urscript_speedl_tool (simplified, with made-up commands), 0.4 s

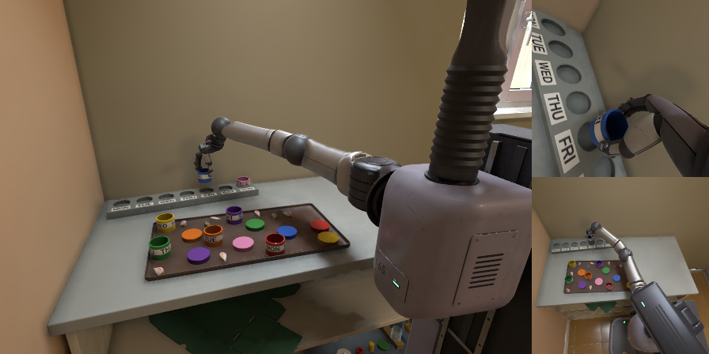R -226 362 1029, 0 100 0, -74 0 68, 45, tips 13 9 104, 20 67 105, 5 67 105, -8 36 47. Base. Camera 461, 0 35 94, 100 0 0

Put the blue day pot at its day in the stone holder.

speedl(in_tool([-0.003, -0.006, 0.081, 0.02, 0.00, 0.00]), a=5)
rq_move(159)
set_thumb([0.000, 0.000, 0.000])
set_index([0.000, 0.000, 0.000])
set_middle([0.000, 0.000, 0.000])
set_ring([0.000, 0.000, 0.000])
set_base([0.000, 0.000, 0.000])
